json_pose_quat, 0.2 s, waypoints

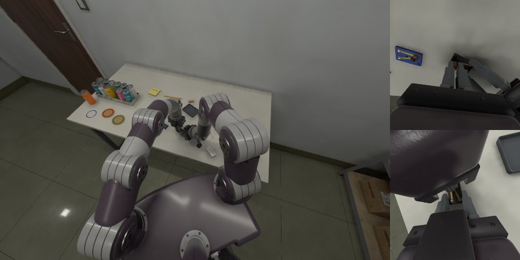R 488 -122 821, 63 33 -71, 46 -89 -1, 34. L 518 -99 835, 1 0 -100, -70 -72 -1, 10. Camera 9 -26 1582, 51 -19 -84, -35 -94 0
{"right": {"position": [0.488, -0.122, 0.821], "rotation": [0.093, -0.898, -0.215, -0.372], "gripper": 0.034}, "left": {"position": [0.518, -0.099, 0.835], "rotation": [0.002, -0.927, 0.375, -0.004], "gripper": 0.010}}

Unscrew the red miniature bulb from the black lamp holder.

{"right": {"rotation": [0.094, -0.897, -0.217, -0.374], "gripper": 0.000}, "left": {"position": [0.518, -0.099, 0.834], "rotation": [0.002, -0.915, 0.402, -0.005], "gripper": 0.018}}
